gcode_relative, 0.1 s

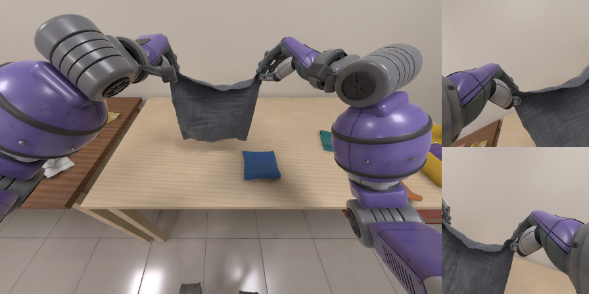R 568 -106 1133, 50 52 -70, 80 2 59, 0, tips 16 43 122, 21 58 124, 4 57 125, -12 55 122. L 567 122 1133, 59 -11 -80, -81 0 -59, 0, tips 15 -38 124, 21 -53 125, 4 -54 125, -13 -49 122. Base. Head 0 48. Camera 171 0 1292, 67 0 -74, 0 -100 0

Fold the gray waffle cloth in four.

M100 (base) -4.7 13.3 0.0
